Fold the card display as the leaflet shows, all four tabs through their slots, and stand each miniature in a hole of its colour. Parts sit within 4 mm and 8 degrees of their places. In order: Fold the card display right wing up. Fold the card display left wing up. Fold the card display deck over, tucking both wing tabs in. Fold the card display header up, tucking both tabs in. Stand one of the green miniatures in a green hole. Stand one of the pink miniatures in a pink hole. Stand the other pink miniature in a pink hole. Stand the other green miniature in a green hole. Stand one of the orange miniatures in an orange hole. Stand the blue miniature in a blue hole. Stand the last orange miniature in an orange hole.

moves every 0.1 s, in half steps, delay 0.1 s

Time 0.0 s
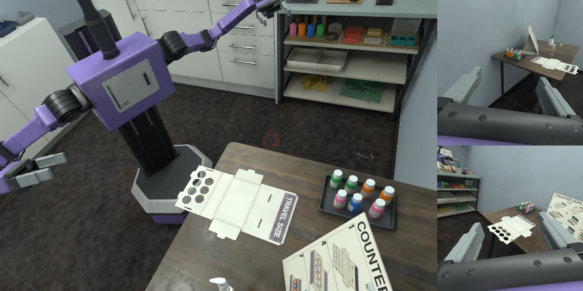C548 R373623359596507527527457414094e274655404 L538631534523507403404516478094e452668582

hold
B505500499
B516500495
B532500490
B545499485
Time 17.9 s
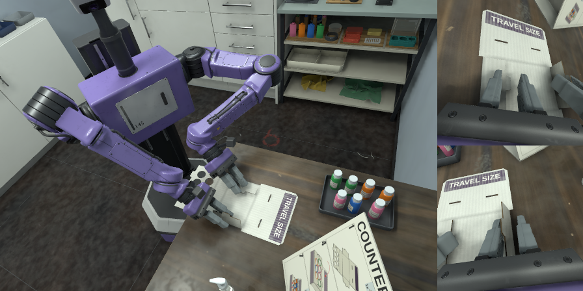C548 R477687342569564467458500409026e386588371 L488688369554562443444475421029e520640455

R503504497500500500474
hold
hold
hold
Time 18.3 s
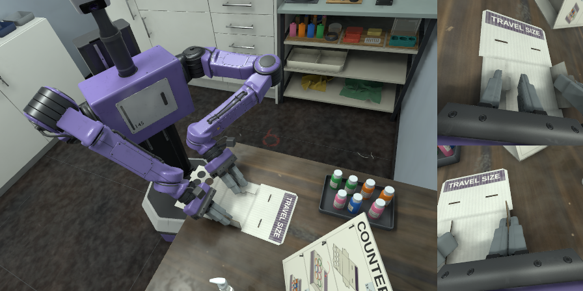C548 R477688342570564467458500409005e386588371 L488688369553562443444475421029e520640455

hold
hold
hold
hold
R503506494
hold
R504506493
hold
hold
R503504497
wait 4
R501504496501500501521
hold
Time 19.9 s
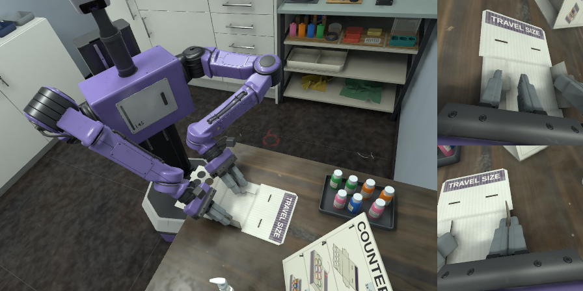C548 R477688342569564467458499409005e387588371 L488688369553562443444475421029e520640455

hold
hold
R503488497 L501518499506500509500
R504462496 L503510500511498514500
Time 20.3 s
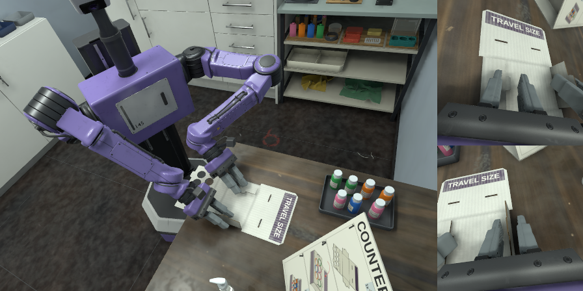C548 R477688342569564467458500409026e387588371 L488688369554562443444475421029e520640455

R503438497499494499500 L504500501518498519500
R500424500497482497500 L504490504521498521500
R487434507494468497500 L506484506522498523500
R470454518493458496500 L506482509524498524500
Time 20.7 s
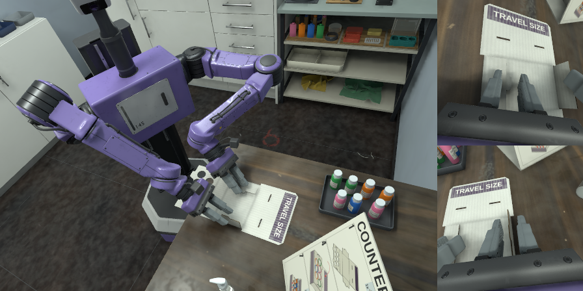C548 R477679341571564469461499408026e382584373 L488688369549571449447477418030e521639456

R456478526492454497506 L508486511528496526500
R449494531493452496500 L508490511529496527500
R447502532492450497504 L510492513529498527500
R447504538493450496500 L511496514529498527500
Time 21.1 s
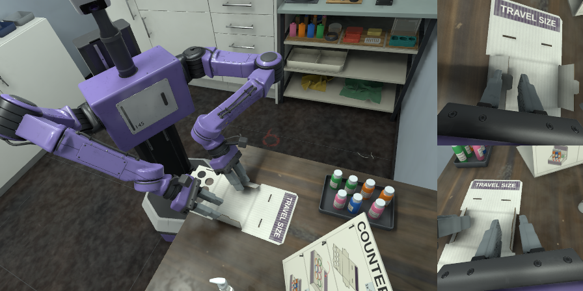C548 R470673346578561487488495401037e360588360 L490685371537586464452484414030e521637457

R447504541492450497505 L511498517529498527500
R450506543492452497500 L511500517529496527500
R453506549492452497504 L511504517528496526500
R456508552493452496500 L513512516525498523500
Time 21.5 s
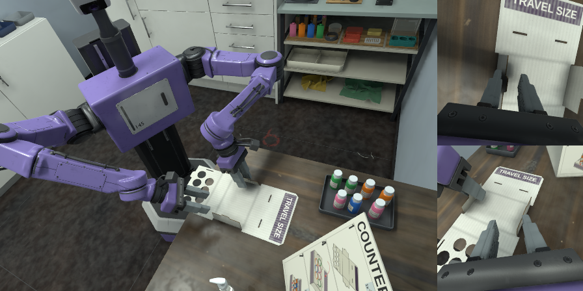C548 R463673352580560505513490401042e348595354 L491685374524594478455491411030e521637457

R457508556493450496500e438568471 L514518517522498520500
R460510559493450496500e448566476 L515524519521498519500
R461512563492450497500e461560480 L514524514515498516496
R463512565492450497500 L513522507
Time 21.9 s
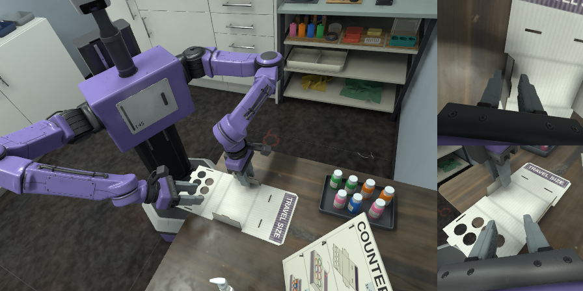C548 R455674361577558524540485409046e337606350 L494687376512599492457498410030e521637457

R464512566492452497500 L510516502504500504474
R465514568492452497500
R467520566493452496500
R471530559493450496500
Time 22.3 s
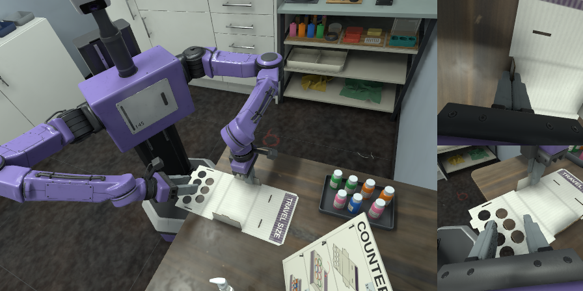C548 R449676372569559542563479425046e333613348 L495690377508600496457500410006e521638457

R478540546494454497500
R486550531494462497500
R493544518496474499500 L501506499
R497528508497486500500 L501510499
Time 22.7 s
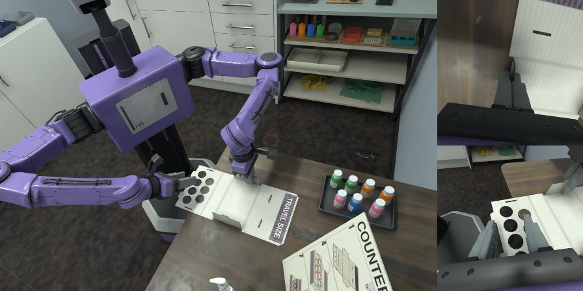C548 R445684381556560557581474447046e337619344 L495690377508600496457500410005e521638457

hold
hold
hold
hold
hold
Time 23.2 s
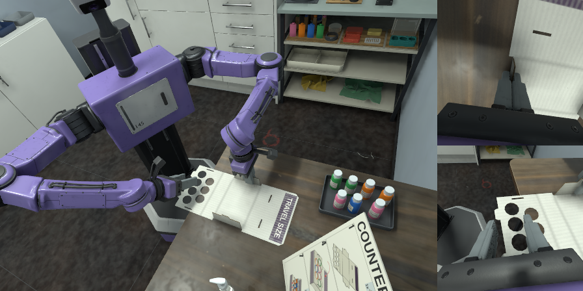C548 R444686382554561559583474451046e338620344 L495690377508600496457500410005e521638457

hold
R500498500
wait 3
R506514500
R508524500
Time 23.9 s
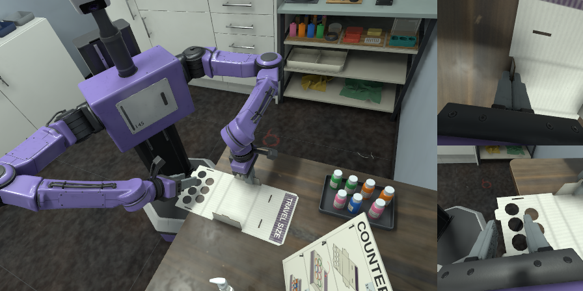C548 R444685382554561559583474451046e338620344 L495690377508600496457500410005e521638457

R510530499
R510526496
R513518493
R517506492
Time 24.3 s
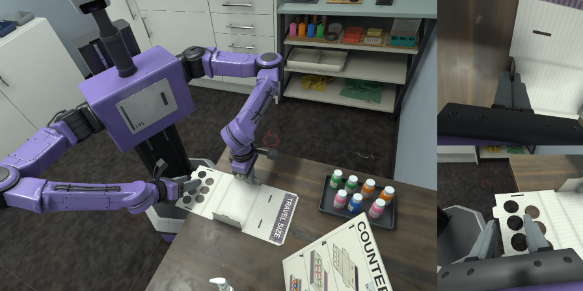C548 R446690382554560559583474451046e341622343 L495690377508600496457500410005e521638457

R514488492
R511468494e500490503
R513450496e494486506
R516440493
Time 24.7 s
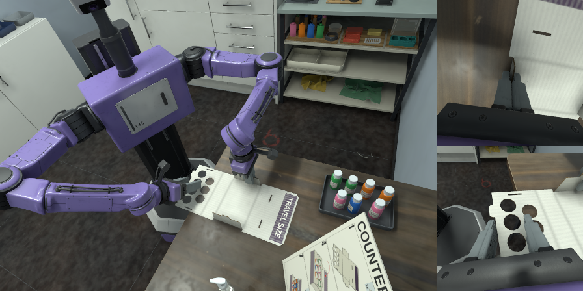C548 R447688381553561559584475451047e341620343 L495690377508600496457500410005e521639457

R523432492
R530426488
R540422483
R548420478 L500510500
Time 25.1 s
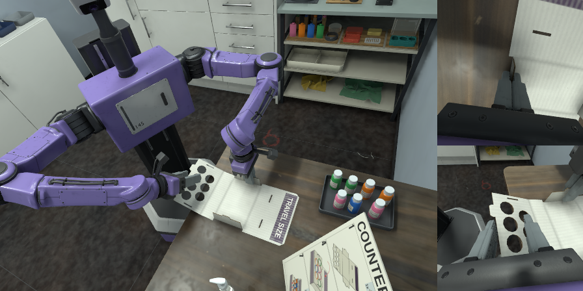C548 R449678380553561559584475451046e342617344 L495690377508600496457500410005e521639457

R555424474
R554432475
R527446488
R491464506
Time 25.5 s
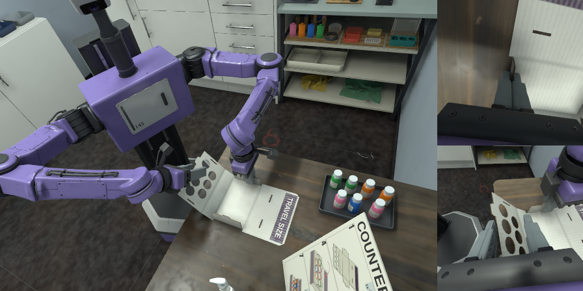C548 R459664376553561559584474451046e348610346 L496690377508600496457500410005e521639457

R457488519e452502505
R442508526
R453516521
hold
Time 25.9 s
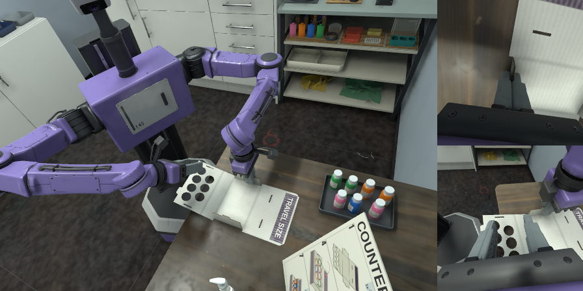C548 R453661378554561559583474451046e342610347 L496690377508600496457500410005e521639457

hold
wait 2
L501500499
hold
hold
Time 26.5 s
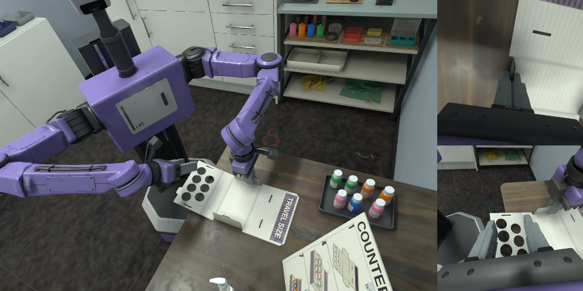C548 R450663380554561559583474451046e339611347 L496690377508600496457500410005e521638457

hold
hold
L500502500500500500521
hold
hold
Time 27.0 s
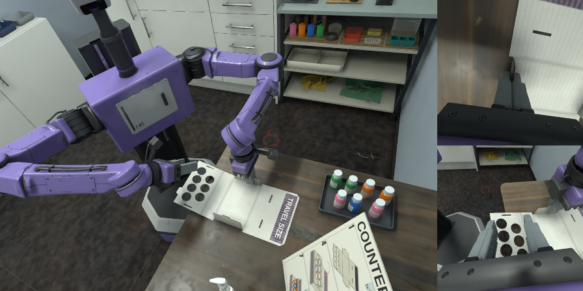C548 R450663379554561559583474451046e339611347 L496690377508600496457500410010e521638457

hold
R499502501500500500485 L500494500
R493508504501500501500 L499476501
R487514507503500506482 L500454500499502499500
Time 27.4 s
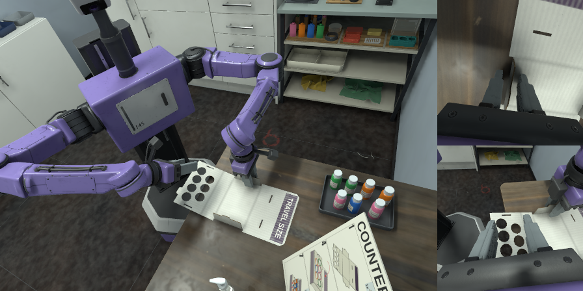C548 R450663379554561559583474451032e339611347 L496690377508600496457500410026e521639457

R482518507504500507500 L503432497494506497500
R480520508504500507487 L509426492490514493500
R479522510504500507500 L521440485485524490500
R477524511503500509500 L533462476480530486505
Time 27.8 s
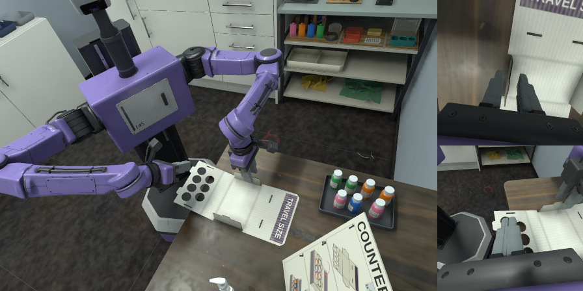C548 R447666381551561560584478450000e338612347 L496679376510599492453498412026e522632458

R479524510503500509500 L541482471478534483500
R479524510503500509500 L544492468475536483505
R479524510504500507500 L546496466475536483500
R479524510504500507500 L546496466475536483504
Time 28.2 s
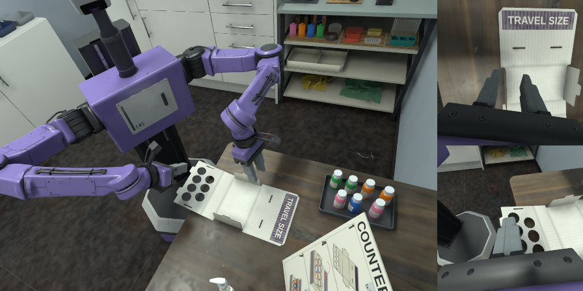C548 R444669382549562561585483450000e337612347 L502675372515597479438493422036e523632462

R482524507504500507500 L546496466476536484500
R484526507503500509500 L544496468476536484504
R484526507503500509500 L544498468475534483500
R486528508503500509500 L546498469475534483500
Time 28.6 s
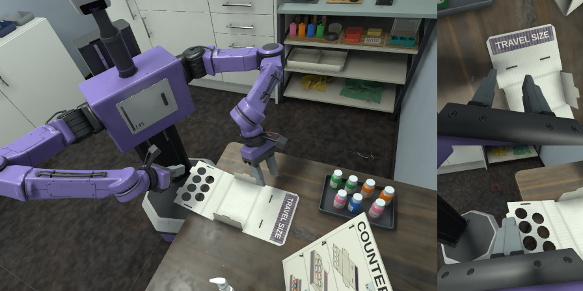C548 R441673384546563563585487449000e336613347 L510675366518591462422490439044e524635467

R487530507504500507500 L544504471475536483500
R490532504504500507500 L544508471475536483500
R494532503504500507500 L538520473475536483500
R496532501503500509500e513512493 L533530476475536483500
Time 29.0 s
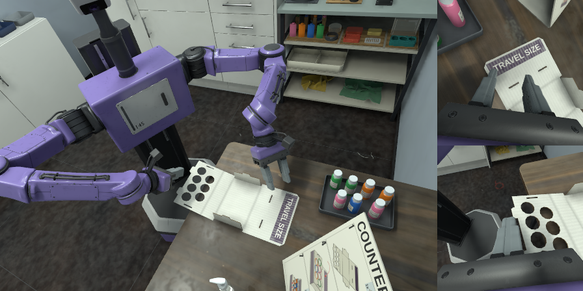C548 R439679385544563564586492449000e336614346 L517675361517582446410490458044e526639472

R497532503503500509500 L524540482475536483500
R499532501503500509500 L514546489476536484500
R501528499503500506500 L507550496476534484500
R501522499503500506500 L500546500479530487500
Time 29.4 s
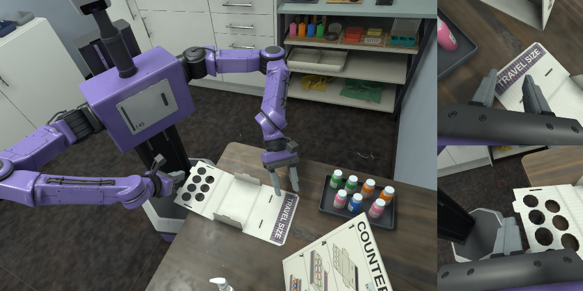C548 R438685385540564565586498449000e340616345 L522682357510571430402496482044e526646480

R501512499 L499532501485518490500
R500506500 L499514501e497520511
Le499510504
hold
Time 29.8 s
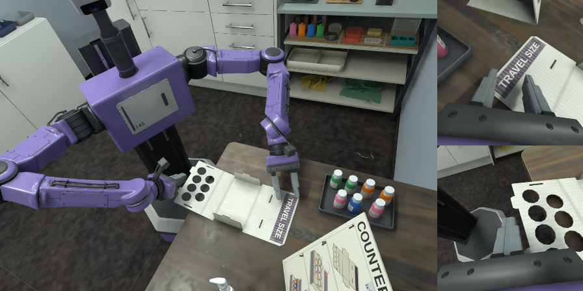C548 R439687385539564566586500449000e341616345 L522687357506564424400500492044e526649483

hold
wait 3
R499498501
hold
hold
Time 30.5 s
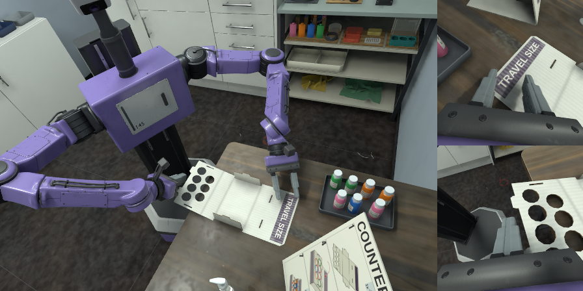C548 R438687385539564566586500449000e341616345 L522687357506564423400500492044e526650483

hold
R506498497 L500512500500502500500
R511496492 L500522497
R517498489 L500530497
R520496489 L500528497
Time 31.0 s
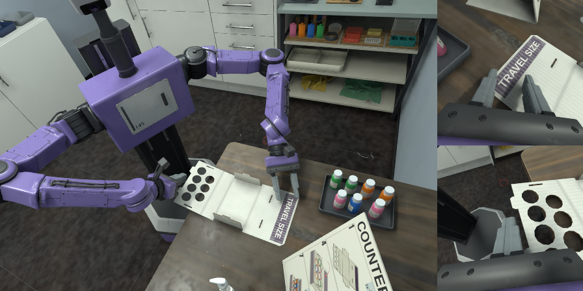C548 R439686384539564566586500449000e342616344 L522689357506564423400500493044e526650482

R517486492 L500518500
R516470493
R524448487
R534430483
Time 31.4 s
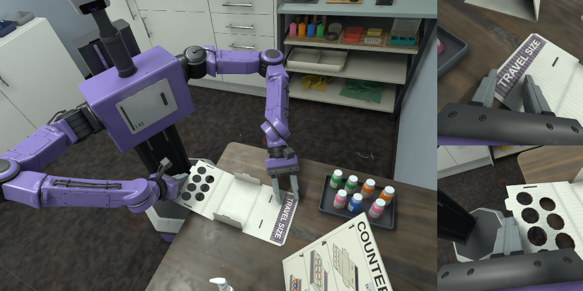C548 R441684383539564566586500449000e344615344 L522690357506563422400501493044e526651483

R547420476e521474507
R557420472e531476506
R567428468
R574436467
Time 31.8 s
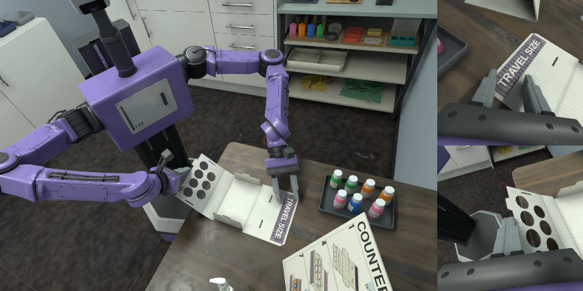C548 R449670380538564566586500450000e349610346 L522690357506563422400500493044e526651483

R581448463
R587458460
R592472457
R592482457
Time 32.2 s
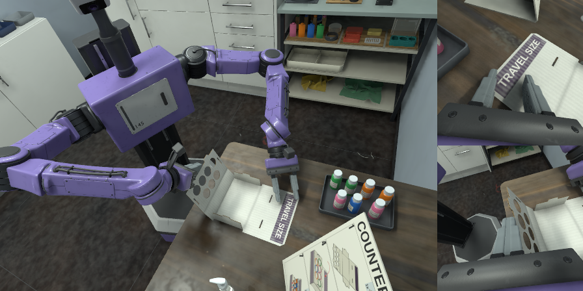C548 R460662375538564566586500450000e358608347 L522690357506563422400500493044e526651483

R584494460e581520508
R572502465e571526506
R562514469
R558522474
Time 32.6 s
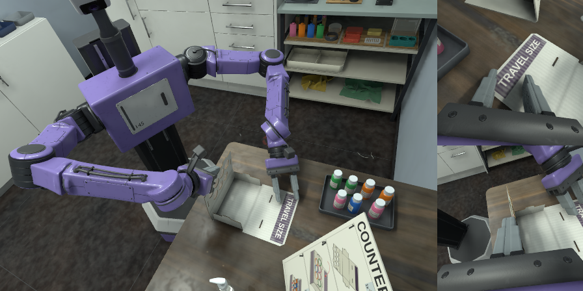C548 R475659367538564566586501450000e375612348 L522690357506563422400500493044e526651483

R554534475
R553542476
R548550478
R543556481
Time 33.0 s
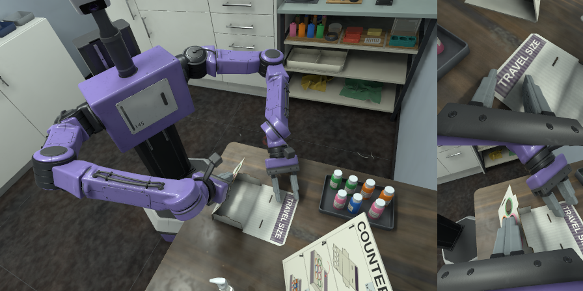C548 R484664363539564566586500449000e384617350 L522690357506563422400500493044e526651483

R534560483
R526554486
R517538492
hold
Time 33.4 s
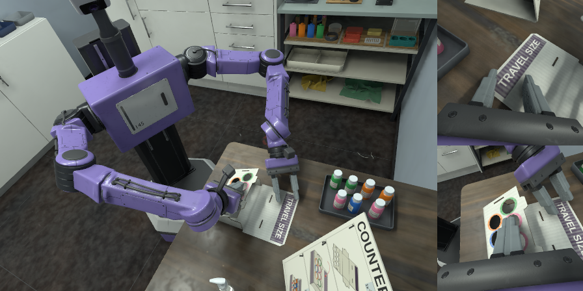C548 R489672361539564566586500449000e390623351 L522690357506563422400500493044e526651483

hold
R503504497
hold
hold
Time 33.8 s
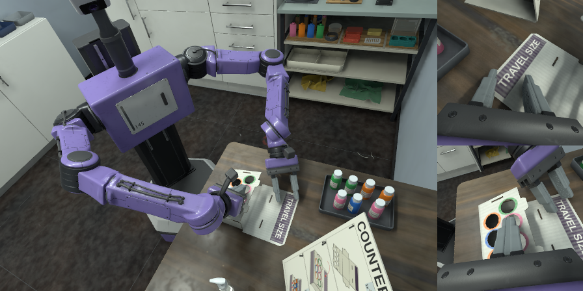C548 R490674361539564566586500449000e391624352 L522690357506563422400500493044e526651483

R503504497
R504508496
R506512494
R506516492
